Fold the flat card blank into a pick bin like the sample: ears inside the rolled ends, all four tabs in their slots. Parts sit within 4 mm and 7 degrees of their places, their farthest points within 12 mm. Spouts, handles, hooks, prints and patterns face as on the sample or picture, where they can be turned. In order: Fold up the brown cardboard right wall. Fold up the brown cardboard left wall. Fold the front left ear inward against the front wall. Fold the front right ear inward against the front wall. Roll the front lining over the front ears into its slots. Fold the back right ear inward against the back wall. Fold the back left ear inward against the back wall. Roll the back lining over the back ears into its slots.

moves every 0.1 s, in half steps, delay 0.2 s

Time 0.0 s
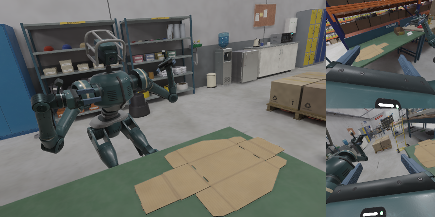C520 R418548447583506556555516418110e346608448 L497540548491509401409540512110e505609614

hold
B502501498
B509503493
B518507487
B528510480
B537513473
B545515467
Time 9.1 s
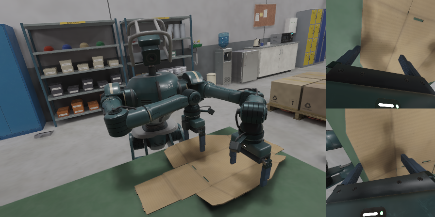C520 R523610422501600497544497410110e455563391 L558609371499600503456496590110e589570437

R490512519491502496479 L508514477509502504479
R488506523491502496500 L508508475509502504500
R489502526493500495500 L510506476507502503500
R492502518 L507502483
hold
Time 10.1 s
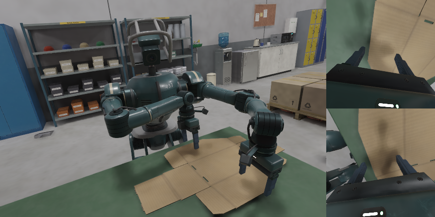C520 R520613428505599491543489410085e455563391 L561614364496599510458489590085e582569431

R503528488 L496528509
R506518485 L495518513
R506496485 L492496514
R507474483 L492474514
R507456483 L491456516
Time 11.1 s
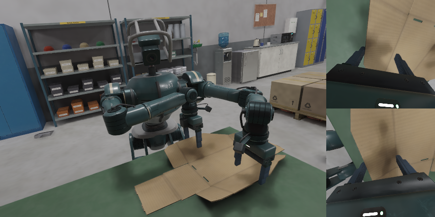C520 R522607423504600493544492411080e454561391 L559607370497600507456492589084e587567435

R513482469508500482500 L485488524494500519500
R513488471514500473486 L489492521488500528482
R511492474518500468500 L489492521485500530500
R511494474519498467488 L488494523482498532488
R512496472519498467500 L487496525480498533500
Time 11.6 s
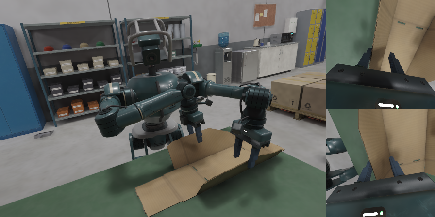C520 R525600416520598505543495410048e445563388 L556600376480598496457495590048e596567444

R512498472520500467484 L488500528480500533484
R514498473520500469500 L489498526480500533500
R513498475519500471492 L490498524481500529482
R509498480514500478500 L491498516486500522500
R504498486508500486500 L495500507492500514485
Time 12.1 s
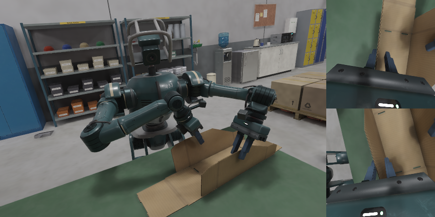C520 R528599411544587520543499410021e434572387 L553599381456587480457499590019e605573457

R503500493505500493500 L500502500
L502502496
L502504496
L502504496
hold
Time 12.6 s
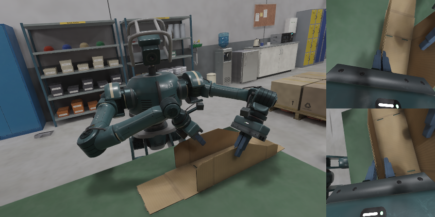C520 R529599408552582525543500410020e430578388 L553599382449582475456500590002e607576463

hold
hold
R492498492500502500500 L485500489497506501500
R484494487500504500500 L470498479497508501500
R476494481500506500500 L458498471499510502500
R473496482500508500500 L456498470499510502500
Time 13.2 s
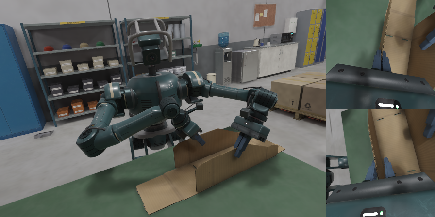C520 R528599408552582525543500409020e429578388 L551599381448582476458500591002e607576462

R469500480500508500500 L453498471500510500500
R467502480500508500500 L453502471500508500500
R469504480500508500500 L457504473500508500500
R473506482500508500500 L464506476500508500500
R483504488 L476504485
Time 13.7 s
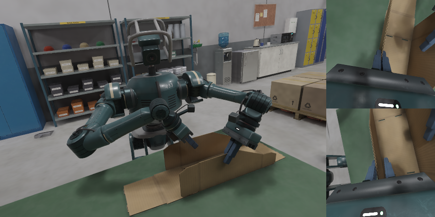C520 R519598402554582520535500406020e419578388 L539599373446582481466500594002e599576449

hold
hold
hold
R512490481484502496508
R521482461470502489513
R523486451464502487500
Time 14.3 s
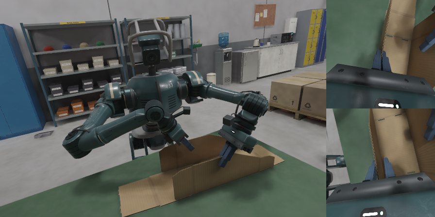C520 R517599400554582519533500406020e416578389 L536599371446582482468500595002e597576446

R523498447462500486500
R522514444464500487500
R519526445466500488500
R516530452475502492500
R510528465484502496500
